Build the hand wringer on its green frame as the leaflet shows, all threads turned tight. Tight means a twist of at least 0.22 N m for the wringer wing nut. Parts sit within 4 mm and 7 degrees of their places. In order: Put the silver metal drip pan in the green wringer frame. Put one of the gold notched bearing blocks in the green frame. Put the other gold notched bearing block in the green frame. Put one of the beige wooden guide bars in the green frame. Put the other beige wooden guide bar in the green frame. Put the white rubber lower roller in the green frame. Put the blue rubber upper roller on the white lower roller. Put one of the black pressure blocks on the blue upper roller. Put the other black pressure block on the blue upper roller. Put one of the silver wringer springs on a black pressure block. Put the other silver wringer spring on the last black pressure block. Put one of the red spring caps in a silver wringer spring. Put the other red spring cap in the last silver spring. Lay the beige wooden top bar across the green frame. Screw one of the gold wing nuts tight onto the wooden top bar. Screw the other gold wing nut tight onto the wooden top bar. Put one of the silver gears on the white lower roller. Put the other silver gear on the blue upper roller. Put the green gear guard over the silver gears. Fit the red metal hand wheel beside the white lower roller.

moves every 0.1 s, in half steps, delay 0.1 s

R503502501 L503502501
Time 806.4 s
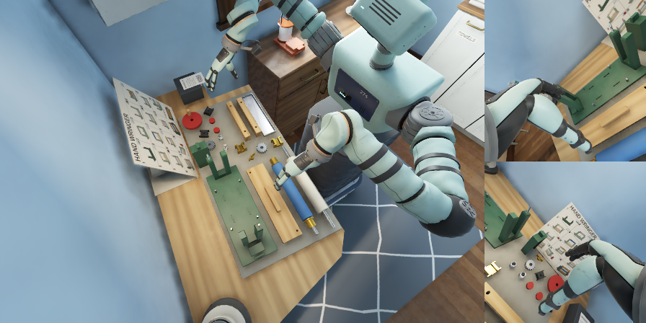C563 R475644400500600500414500448081t513490603i518589604m503590605e514605485 L526651314500600500585500552081t513510603i518411604m503410605e602629280

R504494502e494502497 L504492502e506474506
R505476501e486504499 L505476501e519438512
R506462503499500503500e483496498 L505462501499500503500e525420516
R505464504e484490496 L505462501e519424517
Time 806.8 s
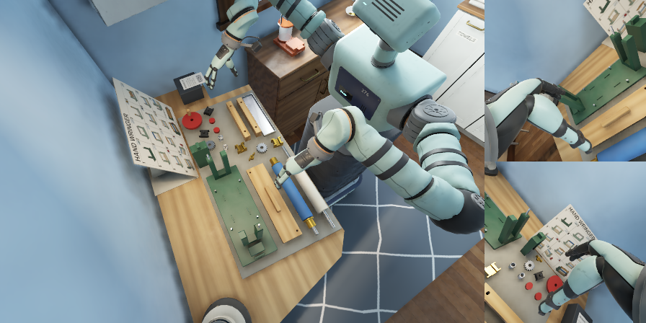C563 R475640400500600500414500448081t513490603i518589604m503590605e513606485 L526647314500600500586500552081t513510603i518411604m503410605e604623281

R503476501500500500500e483496491 L503476501500500500500e511442515
R498494497e482510489 L499496498e503468510
R495506496e488514491 L496506498502500499500e499488505
R496506498
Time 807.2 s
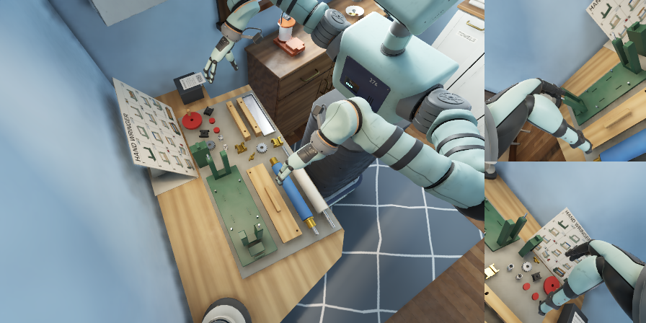C563 R475635401500600500414500448081t513490603i518589604m503590605e509606485 L526643314500600500586500552081t513510603i518411604m503410605e608611284

R502502499500500500500 L502500499
hold
R506498503
B494500492
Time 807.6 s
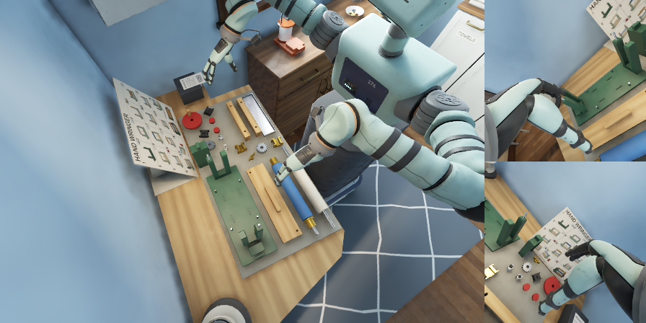C563 R475635400500600500414500448081t513490603i518589604m503590605e509608485 L526643314500600500585500552081t513510603i518411604m503410605e608611284

B484499476
B476499463
B475500462
B481500472
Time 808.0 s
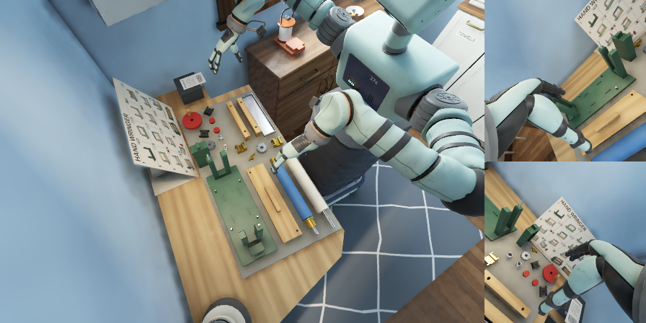C563 R480636416500600500410500455081t513490603i518589604m503590605e519607495 L524643325500600500589500545081t513510603i518411604m503410605e605610288

hold
hold
hold
hold
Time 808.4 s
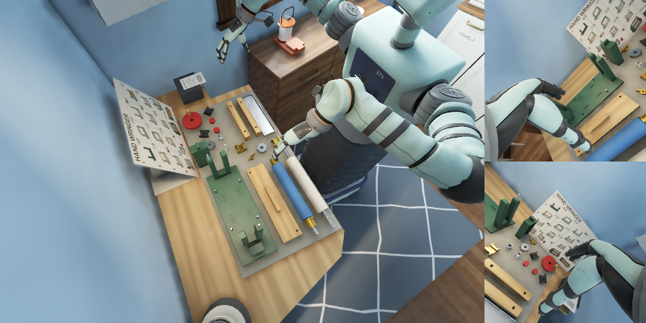C563 R484636422500600500409500459081t513490603i518589604m503590605e527608502 L525643330500600500591500542081t513510603i518411604m503410605e602611291

hold
R515494510498500501500
hold
hold
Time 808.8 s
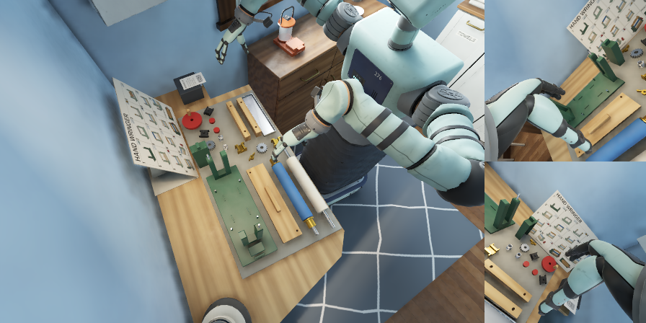C563 R484635423500600500409500458081t513490603i518589604m503590605e528607502 L525642331500600500591500542081t513510603i518411604m503410605e603610291

hold
hold
hold
R510500501497500499500
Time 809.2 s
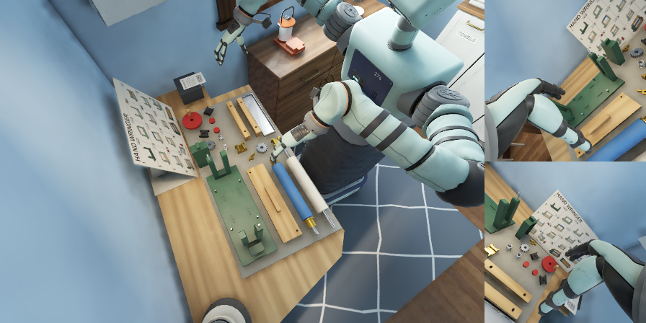C563 R483636422501600500409501458081t513490603i518589604m503590605e527608502 L524643330500600500591500542081t513510603i518411604m503410605e602611291

R514502497494500494500
R517506493489500488500
R523510487486502483500
R530510483480504477500
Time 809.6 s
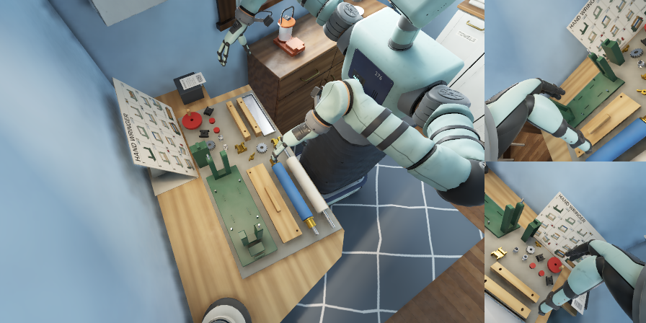C563 R486636421507600494409504459081t513490603i518589604m503590605e528608503 L525643330500600500591500542081t513510603i518411604m503410605e603611291

R538508478474504471500e504502507
R546504476470504464500e507498508
R552496475466506460500
R556490473462510453500
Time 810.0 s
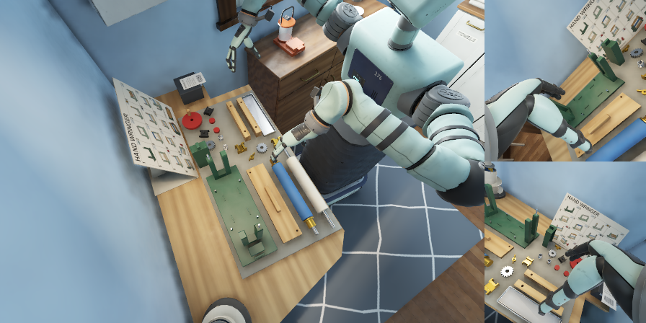C563 R496637415530592473410518460081t513490603i518589604m503590605e529609505 L525643330500600500591500542081t513510603i518411604m503410605e603611291

R557480470458514446500
R555466471455518438500e511506515
R551452473453520430500e513502515
R545440474450524425500
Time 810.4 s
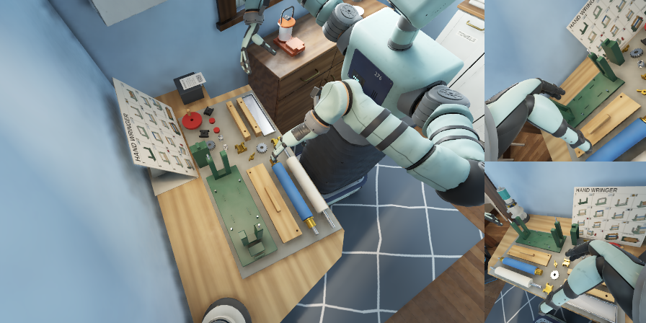C563 R508630408558558443419543461081t513490603i518589604m503590605e531612509 L525643330500600500591500542081t513510603i518411604m503410605e602611291

R535428480451528418500
R517418490451530410500
R499414498451532406500
R482416508452532401500
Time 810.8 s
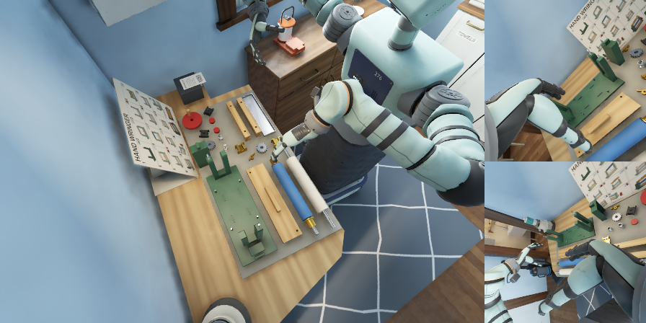C563 R514610403559492420448572455081t513490603i518589604m503590605e534614513 L525643330500600500591500542081t513510603i518411604m503410605e603611291

R463422519456532394500
R445434529458534390500
R434450538459534388500
R426470544460532385500
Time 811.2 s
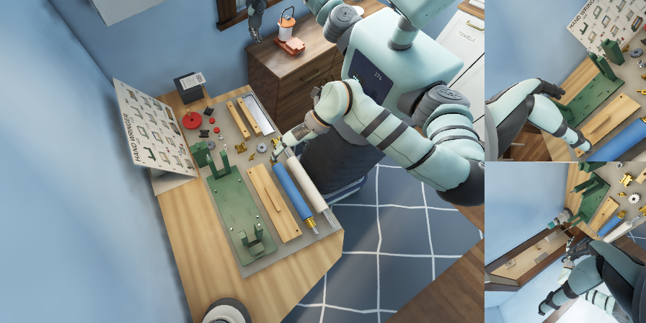C563 R502592408506437423498577437081t513490603i518589604m503590605e539615518 L525643330500600500591500542081t513510603i518411604m503410605e603611291

R422494549463532383500
R421518552465532382500
R427538553465532382500
R435558551465534382500
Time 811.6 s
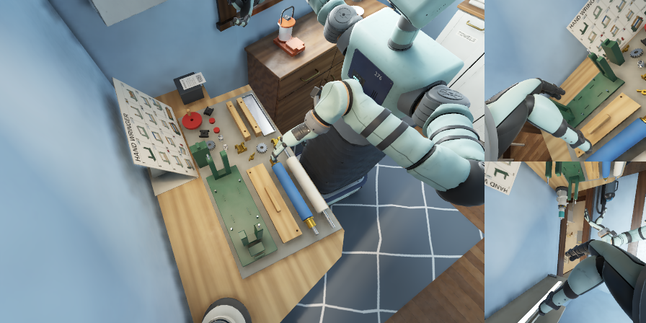C563 R481592420432449448536539415081t513490603i518589604m503590605e544615522 L525643330500600500591500542081t513510603i518411604m503410605e602611291

R445576545469536382500
R463590540472536382500
R482596533475536383500
R500592528480536389500
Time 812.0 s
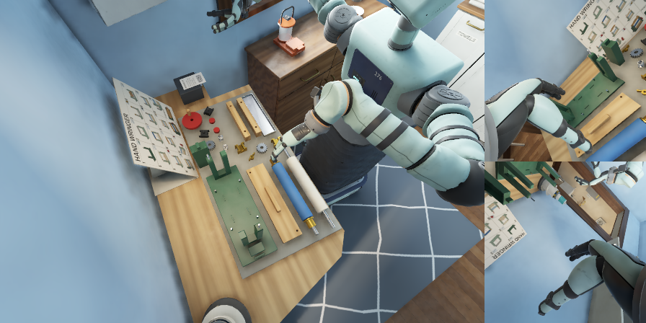C563 R469611431405520475523488403081t513490603i518589604m503590605e547614523 L525643330500600500591500542081t513510603i518411604m503410605e602611291

R519580521486532400500
R535568517491530408500
R542558513495526418500
R545546511498522428500e477508488
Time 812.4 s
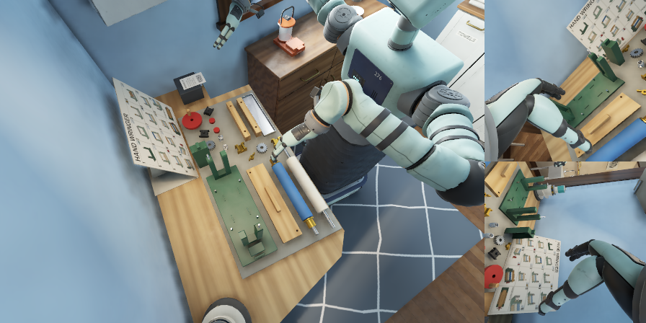C563 R474630436440580490483476405081t513490603i518589604m503590605e545615522 L525643330500600500591500542081t513510603i518411604m503410605e602611291

R547536510501518437500e478510490
R547528510504514447500e481508490
R542520508505510456500
R534514508502508464500
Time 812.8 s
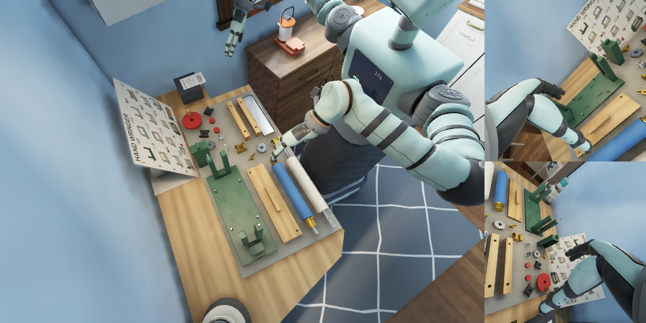C563 R485638439481598497462490408081t513490603i518589604m503590605e542616521 L525643330500600500591500542081t513510603i518411604m503410605e603611291

R529510506503506473500
R521506504503504482500
R513504502503504489500
R507502500
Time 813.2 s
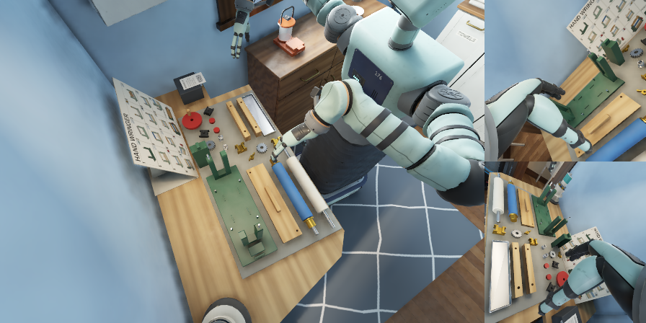C563 R491640440499600500457499410081t513490603i518589604m503590605e541616520 L525643330500600500591500542081t513510603i518411604m503410605e603611291

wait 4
R504502500
hold
R504502500
hold
hold
hold
Le492506502
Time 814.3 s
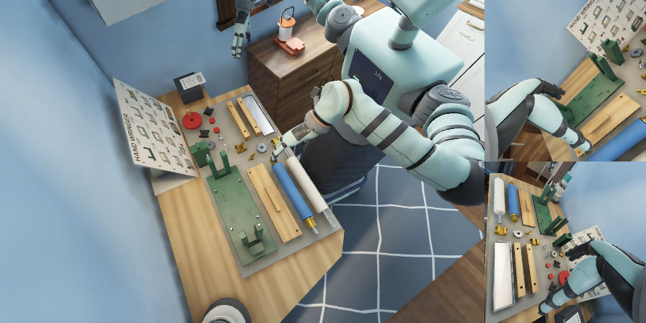C563 R492640440500600500457500410081t513490603i518589604m503590605e541616520 L525643330500600500591500542081t513510603i518411604m503410605e603611291

Le490516499
L502504503t500498501i500502501m500502500e484522500
L497520527t500493501i500507501m500508500e473514509
L492538558t500489501i500511501m500512500e455508521
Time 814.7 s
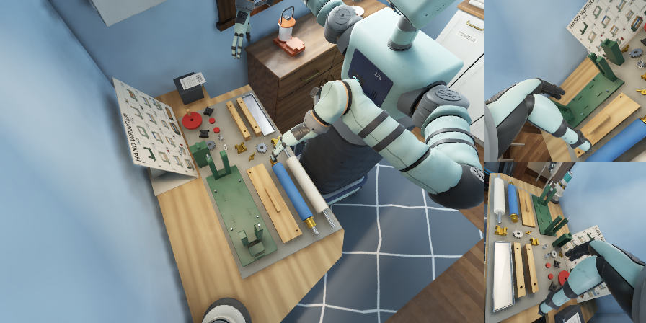C563 R492640440500600500457500410081t513490603i518589604m503590605e541616520 L524644331500600500591500542081t513509604i518412605m503411605e601614291

L486550577t500488500i500512500m500512500
L483556588t500488500i500511500m500512500
L484558590t500488500i500511500m500512500
L484558590t500487500i500512500m500512500
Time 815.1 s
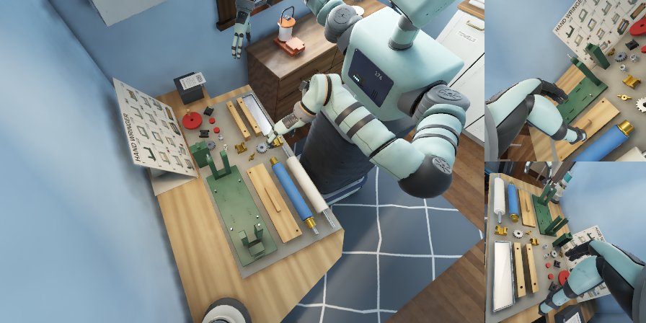C563 R492640440500600500457500410081t513490603i518589604m503590605e541616520 L520655349500600500591500542057t513496604i518426605m503426605e589617297

L484558590t500487500i500511500m500512500
L484558590t500489500i500511500m500511500
L484558590t500492499i500506499m500503499
L486558589t500501500i500502500m500501500e447528572
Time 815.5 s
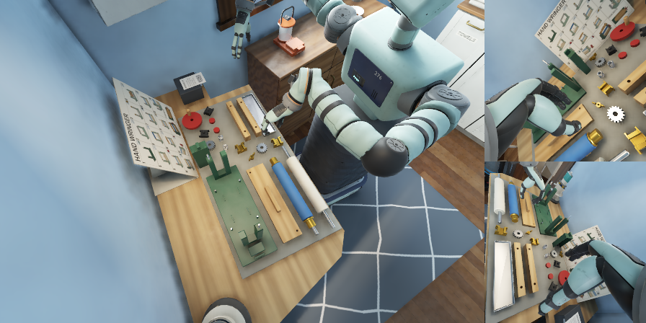C563 R492640440500600500457500410081t513490603i518589604m503590605e541616520 L516668369500600500591500542029t513482605i518440606m503440605e574620311

L486558589t500498500i500502500m500502500e451534576
L484558590t501488497i500509498m500506499
L483556588t500499500i500501500m500501500
L484558590t500494499i500505499m500502499
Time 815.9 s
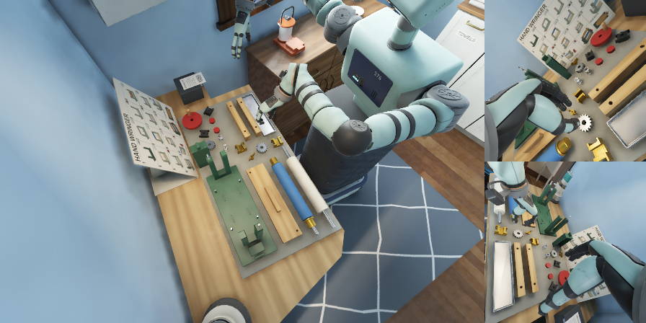C563 R492640440500600500457500410081t513490603i518589604m503590605e541616520 L512680390501600500591500542019t513475603i518445604m504443605e562627328

L484558590t499505501i500496501m500499500
L483558588m500500501
L484560585
L486562580
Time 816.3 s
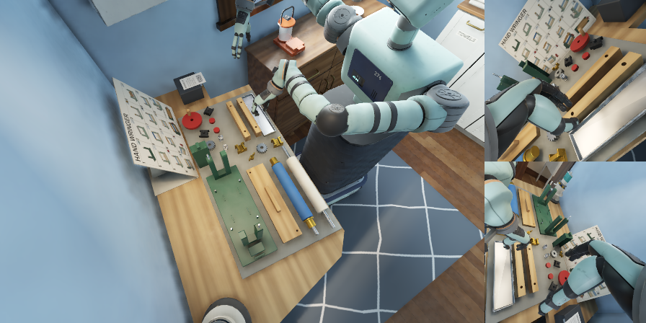C563 R492640440500600500457500410081t513490603i518589604m503590605e541616520 L507693410501600499591500542022t513478604i518443605m503442605e557636349

L488560560e505532573
L493556536e508534546
L498534517e505528520
L501512502
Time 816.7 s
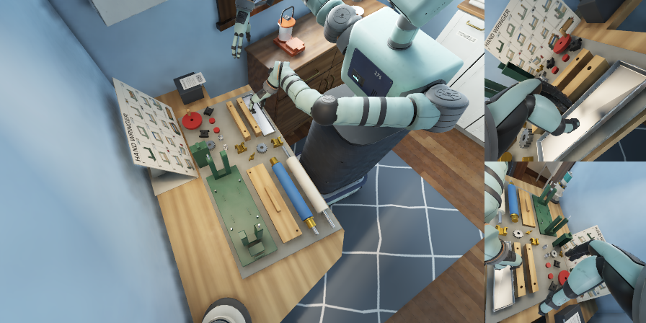C563 R492640440500600500457500410081t513490603i518589604m503590605e540616520 L505706422501600500591500542024t512479604i518443605m503442606e558645365

hold
hold
hold
L502502499
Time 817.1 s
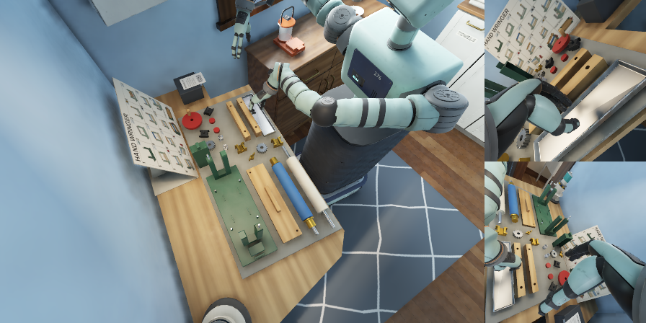C563 R492640440500600500457500410081t513490603i518589604m503590605e540616520 L505706422500600500591500542024t512479604i518443605m503442606e558647365

L502510499
L503524498
L505528497
L506522499
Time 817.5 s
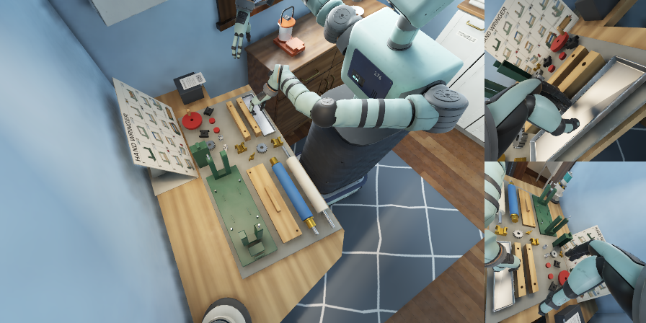C563 R492640440500600500457500410081t513490603i518589604m503590605e540616520 L505709422500600500591500542023t512479604i518443605m503443605e558648366

L511514503
L517508506
L520504507t500502501m500499500
L521504509
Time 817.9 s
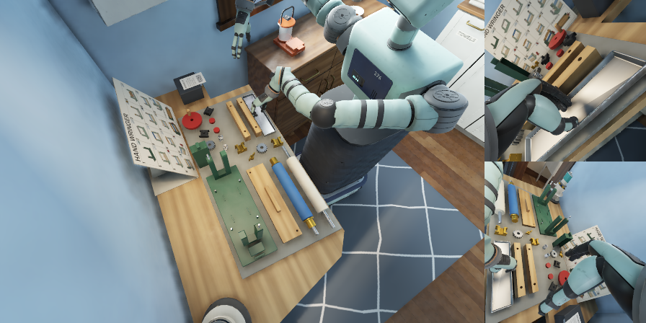C563 R492640440500600500457500410081t513490603i518589604m503590605e540616520 L507711422500600500591500542020t513475603i518443605m503443606e558650366

L517498506t500506501
L511486503t500507501
L504480500t501511501i500495500m500495500
L501484497t500513500i500490500m500490500
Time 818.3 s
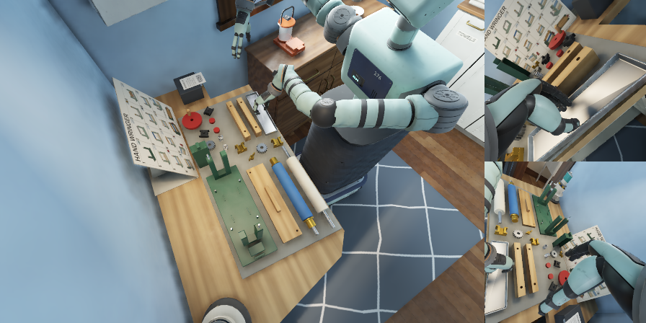C563 R492640440500600500457500410081t513490603i518589604m503590605e540616520 L509709424500600500591500542025t512480604i518442605m503442605e558649366

L501490497t500514500i500485500m500485500
L502496499t500515500i500483500m500483500
hold
hold
